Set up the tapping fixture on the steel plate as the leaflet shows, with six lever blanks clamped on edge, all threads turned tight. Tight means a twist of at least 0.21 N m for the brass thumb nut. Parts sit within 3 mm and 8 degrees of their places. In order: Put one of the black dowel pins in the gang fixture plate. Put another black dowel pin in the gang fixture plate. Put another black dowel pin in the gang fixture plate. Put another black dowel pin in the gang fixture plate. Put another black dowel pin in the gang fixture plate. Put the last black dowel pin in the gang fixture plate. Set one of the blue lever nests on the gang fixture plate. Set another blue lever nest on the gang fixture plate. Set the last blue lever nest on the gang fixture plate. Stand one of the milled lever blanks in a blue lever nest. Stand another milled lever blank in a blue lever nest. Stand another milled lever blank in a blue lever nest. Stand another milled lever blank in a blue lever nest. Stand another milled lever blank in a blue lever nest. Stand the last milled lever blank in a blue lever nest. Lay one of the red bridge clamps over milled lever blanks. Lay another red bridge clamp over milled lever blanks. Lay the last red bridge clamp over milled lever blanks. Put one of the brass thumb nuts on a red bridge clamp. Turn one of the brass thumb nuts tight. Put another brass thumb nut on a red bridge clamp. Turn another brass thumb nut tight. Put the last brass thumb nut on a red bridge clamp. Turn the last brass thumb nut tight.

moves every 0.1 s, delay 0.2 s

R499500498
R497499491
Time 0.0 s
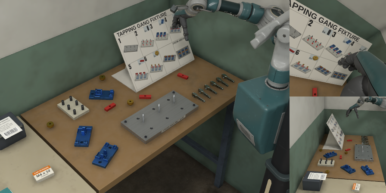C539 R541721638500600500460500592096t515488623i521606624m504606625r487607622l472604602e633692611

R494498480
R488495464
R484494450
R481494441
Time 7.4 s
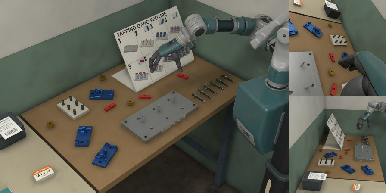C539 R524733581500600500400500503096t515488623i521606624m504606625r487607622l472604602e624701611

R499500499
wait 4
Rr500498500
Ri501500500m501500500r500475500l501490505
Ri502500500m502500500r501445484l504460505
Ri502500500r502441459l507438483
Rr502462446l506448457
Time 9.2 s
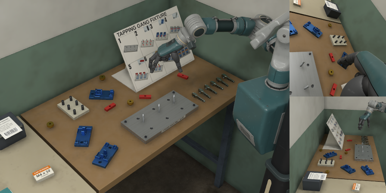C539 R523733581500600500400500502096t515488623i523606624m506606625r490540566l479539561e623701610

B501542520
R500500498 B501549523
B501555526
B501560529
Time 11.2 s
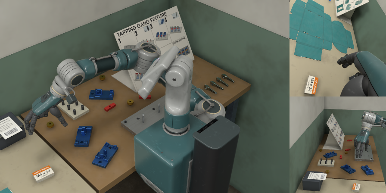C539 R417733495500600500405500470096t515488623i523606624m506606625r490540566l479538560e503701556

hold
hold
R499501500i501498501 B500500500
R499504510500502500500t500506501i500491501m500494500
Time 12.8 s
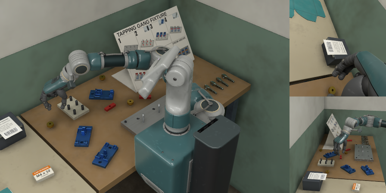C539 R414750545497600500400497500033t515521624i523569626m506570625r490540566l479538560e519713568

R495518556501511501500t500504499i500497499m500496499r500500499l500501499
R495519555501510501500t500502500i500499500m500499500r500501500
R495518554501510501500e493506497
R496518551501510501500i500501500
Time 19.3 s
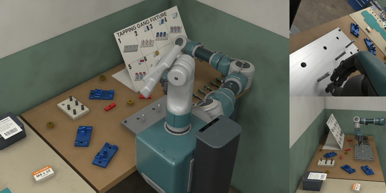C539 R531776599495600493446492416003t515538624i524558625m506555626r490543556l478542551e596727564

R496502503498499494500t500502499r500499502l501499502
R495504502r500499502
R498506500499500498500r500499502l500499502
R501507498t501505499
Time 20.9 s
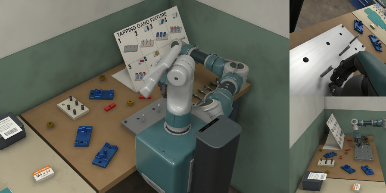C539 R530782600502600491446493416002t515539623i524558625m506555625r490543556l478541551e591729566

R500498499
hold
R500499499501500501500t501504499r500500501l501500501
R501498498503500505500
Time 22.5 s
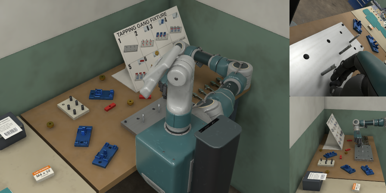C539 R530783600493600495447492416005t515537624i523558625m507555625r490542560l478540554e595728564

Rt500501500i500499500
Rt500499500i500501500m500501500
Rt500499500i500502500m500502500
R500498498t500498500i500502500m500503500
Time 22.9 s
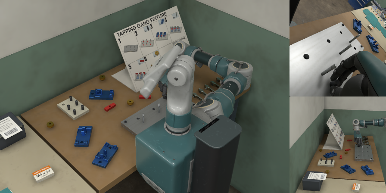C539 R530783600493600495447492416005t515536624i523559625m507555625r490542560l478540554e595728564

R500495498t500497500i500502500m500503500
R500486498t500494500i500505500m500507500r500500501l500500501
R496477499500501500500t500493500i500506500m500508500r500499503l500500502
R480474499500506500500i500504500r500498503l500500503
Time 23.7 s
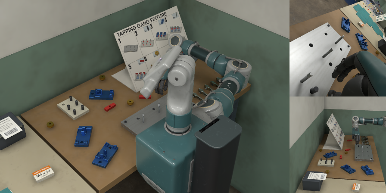C539 R520773600493600496437492423023t515528624i523566625m507566625r490539564l478540557e593727565

R437499499500521500500l501499502
R438500499500521500500e471502510
R438500499500521500500e469502509
R438500499500521500500e467503508
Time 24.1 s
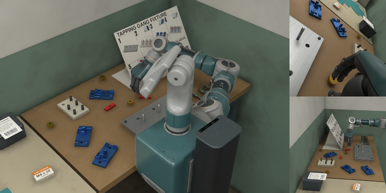C539 R494773600493600497418493444023t515528624i523566625m507566625r490540566l479539559e583730569

R437500499500521501500e462504508
R437500499500521501500e460500507
R437500499500521500500e457499505
R438500500500521500500
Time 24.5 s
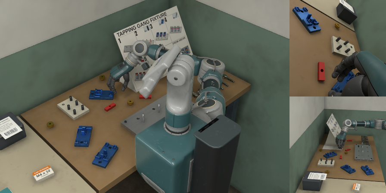C539 R469773600493600499405493470023t515528624i523566625m507566625r490541566l479539560e569730573

R437500499500521500500
R437500499500521501500
R438501499500521501500
R442501500501520500500
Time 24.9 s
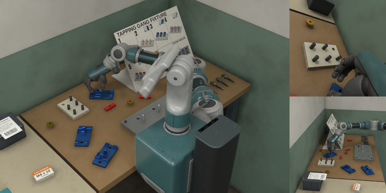C539 R443774600494600499400494499023t515528624i523566625m507566625r490541566l479539560e550729575

R448502500501518500500
R463506499501513500500e462497488
R479511499501508500500e477501491
R492508500e489502495
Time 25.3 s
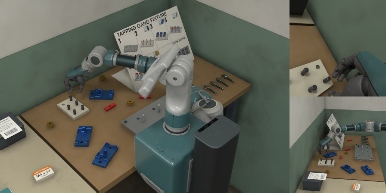C539 R421774601494600501403494525023t515528624i523566625m507566625r490541566l479539560e528728571

Re494502498
hold
R500499499
R500499499500500500500
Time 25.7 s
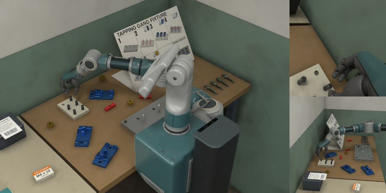C539 R417777601494600502405494529023t515528624i523566625m507566625r490541566l479539560e522727569

hold
R501501498
R500507498
R500513499t500503500i500498500m500497500
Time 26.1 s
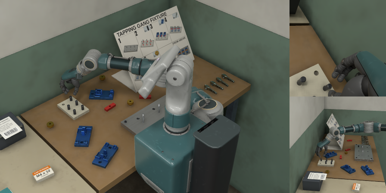C539 R417777601494600502405494529023t515528624i523566625m507566625r490541566l479539560e522727569

R500516499t500505500i500495500m500495500
R500514499t500505500
R500508498t500505500i500495500m500495500
Rt500505500i500495500m500495500
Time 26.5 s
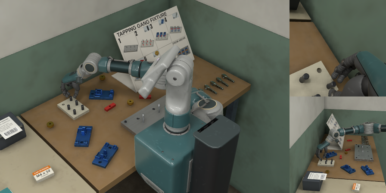C539 R417782601494600502405494529017t515531624i523563625m507563625r490541566l479539560e522730568

Rt500503500i500497500m500498500
Rt501505499i500498499m499498499l500500499
Rt501509497i499496498m499496498r500500497l500500497
Rt501511496i499495498m499494498
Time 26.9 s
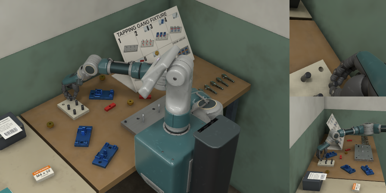C539 R417784601494600502405494529008t515536625i524558625m507558625r490541566l479539560e522731568

Rm500495498r500500497
Rr500500497l501501498
R500497499t500507497i499494498l501501498
R501487498t500506498i499495499m500497499r499500497l501501498
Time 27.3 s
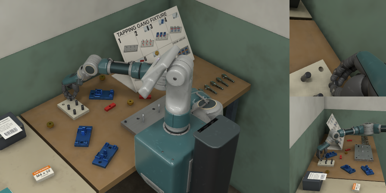C539 R417784601494600502405494529003t515539623i523558625m506556625r491540563l479539557e522731568

R503475498500499500500t500504499i499496499m500498499r499500497l500500498
R513467497500495500500l500500498
R527468495500491500500i500497499r500501497l500500498e528487511
R543476494500486500500t500506498l500501498
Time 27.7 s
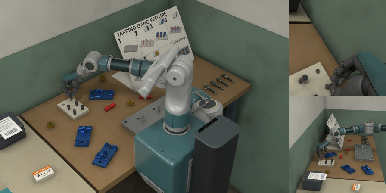C539 R418778601494600502404494528004t515537624i523557625m506556625r490540559l479540554e523729569

R554484492500481500500t500507498
R560494491500479500500t500508498i499496499m500497499r500501499l500501499
R561498491500478500500t501509497r500501499
R561500490500478500500i499495498m500496498
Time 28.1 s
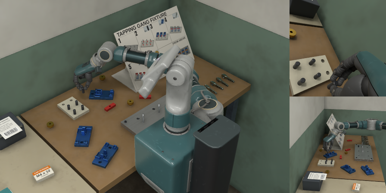C539 R436769599494600501400494507004t515538624i524557625m506556625r490541557l478541552e539726574

R561500490500478500500i499494498m500495498r500501499e548505498
R561501490500478500500e546501496
R561501491500478500500
R561501491500478499500
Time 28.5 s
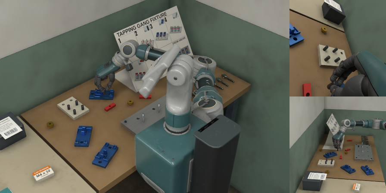C539 R460768595493600499403493477003t515538624i524557625m506556625r490542556l478542551e560729574

R561501491500478499500
R561501491500478499500
R561501491500478499500
R561500491499478500500
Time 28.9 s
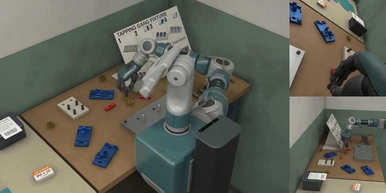C539 R485769592493600497414493449003t515538624i524556625m506556625r490543556l478542551e577729571

R561501491499478500500
R561501491500478499500t500508498m500496499
R561501490500478499500
R561501490500478499500i499496498
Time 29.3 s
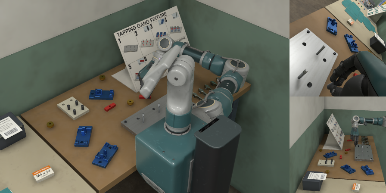C539 R510769589494600495434492426003t515538624i524556625m506556625r490543556l478542551e591727566

R560502491500479499500t501507498i499496499m499497498
R553507492499481499500t501506498i499497499
R544513494499484499500t501504499m500498499r500500501
R528518496500489499500i499497499l500500501
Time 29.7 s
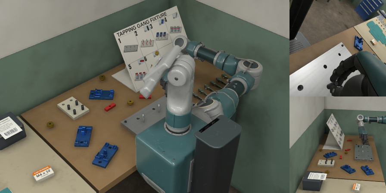C539 R534769586495600494458492410003t515538624i524556625m506556625r490543556l478542551e602724560

R514518497t500503499i499498499m500499500r500500502l501499502
R504511498500498499500t500503499r500499502
Rr500499502l501499502
R500500499r500499502
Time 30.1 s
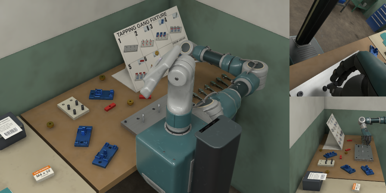C539 R544776584497600493470492405004t515537624i524557625m506556625r490542558l478541553e607722557

hold
R500500498t500504499
R499501498502500500500
R499502498503500500500
R499504498
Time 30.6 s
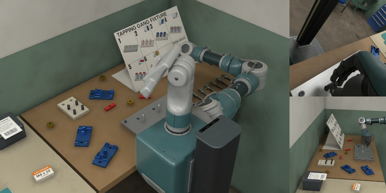C539 R544777584497600493470492405004t515537624i524557625m506556625r490541560l479540554e607722557

R500506498
R500507498
R500506499
R500508499
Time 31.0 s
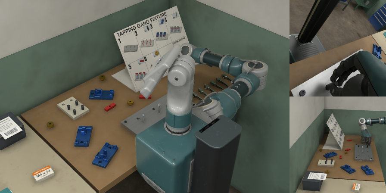C539 R544779584497600495470494405004t515537624i524557625m506556625r490541560l479540554e607722556

R500510499
R500507498
hold
hold
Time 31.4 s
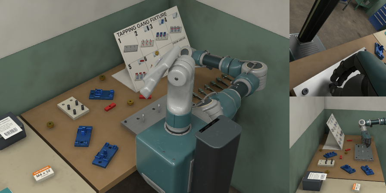C539 R544783584497600495470494405004t515537624i524557625m506556625r490541560l479540554e607723557

R500499499
Rt500502499
Rt500501500i500499500m500499500
R500499499501501500500t500499500i500501500m500501500
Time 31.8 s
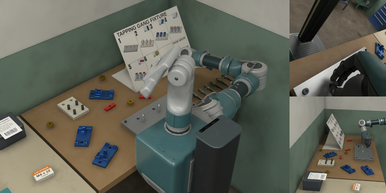C539 R544783584497600495470494405004t515537624i524557625m506556625r490541560l479540554e607723557

Rt500499500i500502500m500502500
R500499498500500500500t500498500i500502500m500503500
Rt500497500i500503500m500503500
R500496499t500494500i500506500m500506500r500500501l500500501
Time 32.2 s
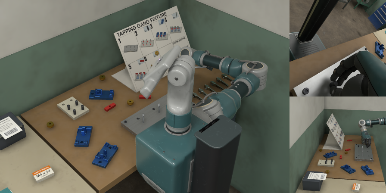C539 R544783584497600496470495405007t514536624i524559625m506557625r490541560l479540554e607723556

R500487499t500494500i500506500m500507500r500500502
R499476499r499500503l500500503
R492466499500502500500t501497500r499500503
R482462499500504500500r500500502e493496507
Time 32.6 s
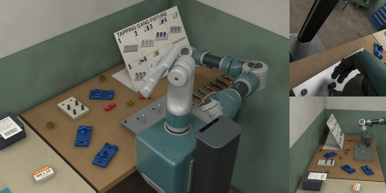C539 R544780584497600495470494405020t514530624i524564625m506564625r490541561l479540555e607723556

R466468500500508500500r500500502l500500502
R453478502500512500500r500500502
R444488503499514500500
R440494504500515500500r500499501l500499501
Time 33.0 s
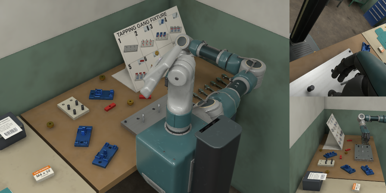C539 R535766585497600496463495407023t515528624i524565625m506566625r490541564l478540558e604721559

R439498503500516501500r500499501
R439499503500516501500
R439499503500516501500l501500500e464505515
R439499504500515501500l501500500e462502514
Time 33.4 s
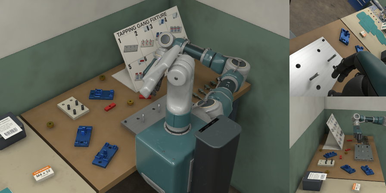C539 R510764587496600496444494418023t515528624i524565625m506566625r490540566l478539559e591726566

R439499504500515501500
R439499504500516501500
R439499503501516500500
R439499503501516500500
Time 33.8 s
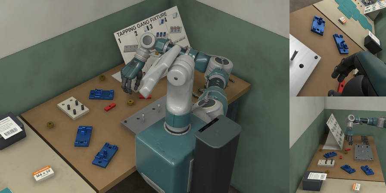C539 R485764589496600496428494431023t515528624i524565625m506566625r490540566l479539559e576727572

R439500504500515501500
R439500504500515501500
R439501504500516501500e452496500
R439501504501516501500
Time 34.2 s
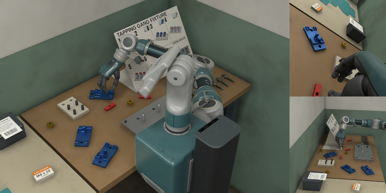C539 R460764591495600496414494449023t515528624i524565625m506566625r490540566l479539559e558728575

R442505504501515501500
R447510503501513501500
R458520503501511500500
R470526502501508500500
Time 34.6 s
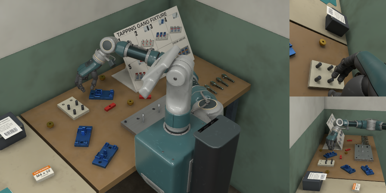C539 R435765592494600497405494468023t515528624i524565625m506566625r490540566l479539559e538727573

R485527501501505500500
R495522500
R500513500
hold
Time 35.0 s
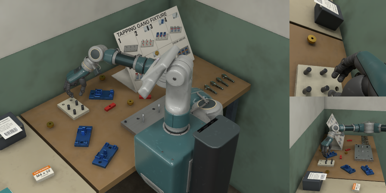C539 R425775593494600498403494478023t515528624i524565625m506566625r490540566l479539559e526730570

hold
hold
R500506498
R500513498t500503500i500498500m500497500
R500516498t500505500i500496500m500495500e500506497
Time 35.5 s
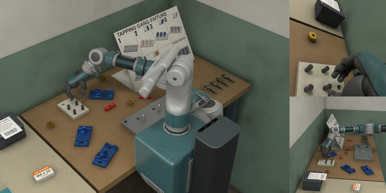C539 R425777593494600499403494478023t515528624i524565625m506566625r490540566l479539559e526732569

R501513498i500496500e498503499
R501508498t500504500i500496500m500495500
Rt500504500i500496500m500495500
Rt500504500i500496500
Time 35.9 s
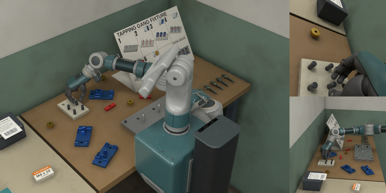C539 R425783593494600499403494477015t515532624i524562625m506562625r490540566l479539559e526733569

Rt500501500i500499500m500499500
Rt500506498i499497499m500497498r500500499l500500499
Rt500508498i499497499m500496498r500500497l500500497
Rt500504499i500498500m500497499
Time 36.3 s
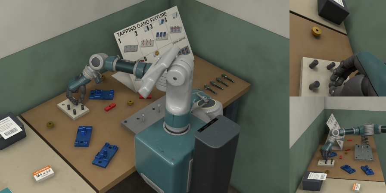C539 R425784593494600499403494478007t515535624i524558625m506557626r490540566l479539559e526734569

Rt500504499i500498499r500500497
R500497499t500506498i500496499m500496499r500500497l501501498
R500488499l501501498
R502477498r500500497l501501498
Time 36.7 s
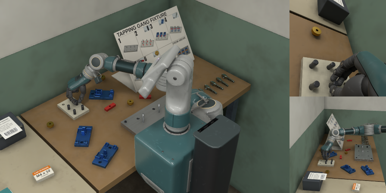C539 R425784593494600499403494478005t515537624i524557625m506557625r490540563l479539557e526734569

R513471497500497501500t500507498m500496498l500500498
R526472495500493501500r500501497l500500498
R541482494500489500500l500500498
R551493493500487500500
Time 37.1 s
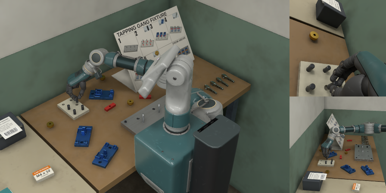C539 R426777593494600499403494476004t515537624i524557625m506556625r490540560l479540554e528731570

R557501493500486500500t501508498i499496499r500501498l500501498e547504507
R558502492500485500500t501507498
R557502492500485499500r500501499
R557502492500485499500t500506498i499497499m500497499r499502500
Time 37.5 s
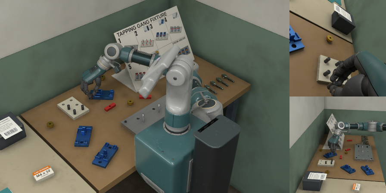C539 R445772591493600498408493461004t515538624i524557625m506556625r490541557l479541552e545731574

R557502492500485499500t500505498r499501500l500500501
R557502492500485500500t500504499i499498499m500498499r500500501
R557502492500485500500r500499502l501499502e541495493
R558502493500485500500
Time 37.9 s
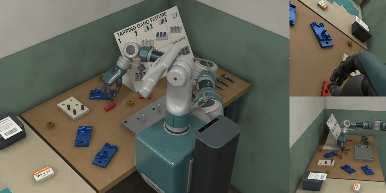C539 R469773588494600497418493442004t516537624i524557625m506556625r490543556l478541551e564732574

R558502493500485499500
R557502493500485499500
R552503493500486499500
R545503493499488500500
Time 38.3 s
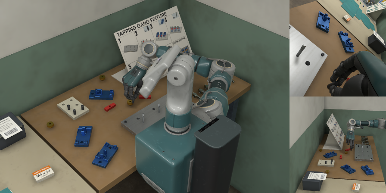C539 R492773586494600496432493427004t516537624i523557625m506556625r490542558l479540553e581730570

R532507495499492500500
R519509497500495499500
R507508498
hold
